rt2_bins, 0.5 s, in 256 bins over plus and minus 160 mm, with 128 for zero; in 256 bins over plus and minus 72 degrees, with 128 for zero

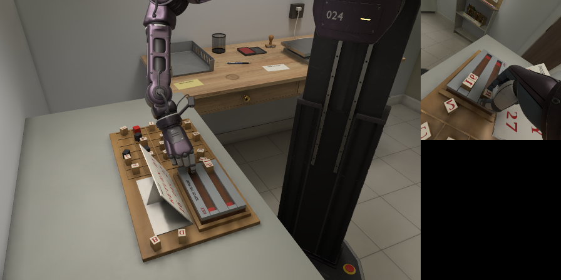R 344 -269 61, -17 13 -98, 60 80 0, 12, tips 13 21 105, 13 55 106, 6 38 53, -9 36 47, -18 35 43. Base. Camera 874 130 591, -70 -44 -56, -54 84 0

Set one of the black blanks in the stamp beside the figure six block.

0 122 85 145 125 124 115 204 128 128 128 128 129 128 127 128 133 128 127 132 129 126 131 128 128 128
